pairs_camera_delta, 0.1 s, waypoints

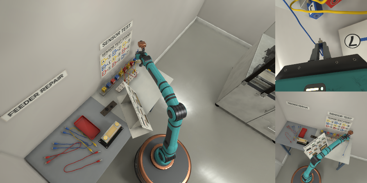R 0 -396 1609, -36 -52 77, -93 21 -29, 12. Camera 1339, 15 -51 -85

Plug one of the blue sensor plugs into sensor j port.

position x=-8 y=+14 z=+27 rotation rx=-1.9 ry=+0.5 rz=-0.6 grip=-12
